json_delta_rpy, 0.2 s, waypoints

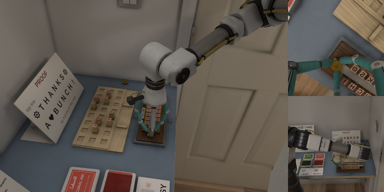R 378 -261 54, -1 0 -100, 48 -88 -1, 18, tips 0 -14 198, 16 6 199, -12 10 199. Base. Camera 138 265 691, 36 -68 -64, -86 -50 5

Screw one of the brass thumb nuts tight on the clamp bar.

{"arm": {"position": {"x": 0.1, "y": -0.6, "z": 0.7}, "rotation": {"roll": 0.2, "pitch": -0.1, "yaw": -10.3}, "grip": 0.03, "thumb": {"thumb_x": 0.0, "thumb_y": 19.0, "thumb_z": -7.2}, "index": {"index_x": -29.4, "index_y": -7.7, "index_z": -11.0}, "middle": {"middle_x": 21.8, "middle_y": -19.3, "middle_z": -11.1}}, "base": {"forward": 0.3, "left": 0.1, "turn_left": 0.0}}
